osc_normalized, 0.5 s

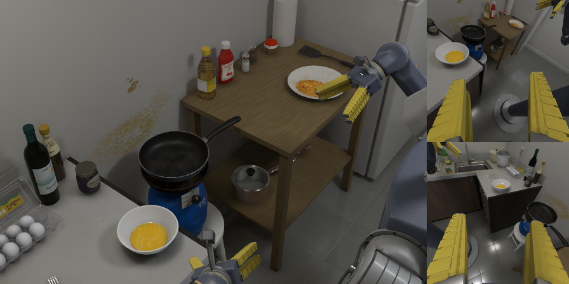R 392 -376 308, 44 76 -47, 85 -53 -5, 110. L 380 248 286, 32 -78 -54, -79 -54 31, 110. Camera -25 911 1298, 41 -64 -65, -85 -53 -1

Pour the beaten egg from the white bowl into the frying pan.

[0.159, 0.246, -0.069, -0.116, -0.083, 0.129, -0.04, 0.000, 0.000, 0.000, 0.000, 0.000, 0.000, -1.00]
